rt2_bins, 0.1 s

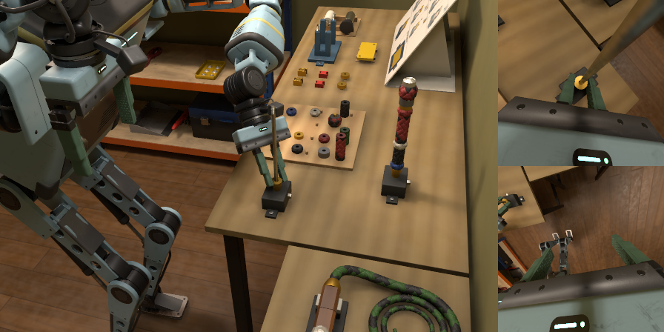R 381 -387 368, 0 0 -100, 0 -100 0, 110. L 521 -66 61, 43 -49 -76, -76 -66 0, 22. Base. Camera 750 -844 741, -27 74 -62, 95 29 -7

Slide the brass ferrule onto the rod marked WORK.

0 128 128 128 128 128 128 0 128 127 128 128 129 129 152 128 128 128
